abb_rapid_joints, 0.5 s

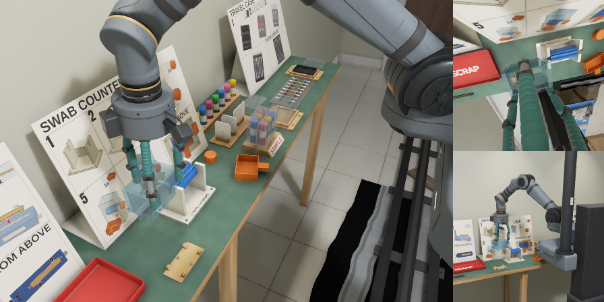R joints -7 -15 45 84 -15 58 -24, 616 185 156, 1 1 -100, 51 -86 0, 80. Torso joints 819. Camera 250 584 636, 37 -70 -61, -89 -46 -1
MoveAbsJ [-7.1,-15.2,45.2,84.4,-15.3,58.1,-24.0], vmax, fine, tool0;
g_MoveTo 80.0;
Set_torso [818.8];

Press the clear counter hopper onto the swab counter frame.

MoveAbsJ [1.1,-12.6,42.8,88.6,-14.9,56.5,-34.2], vmax, fine, tool0;
g_MoveTo 66.7;
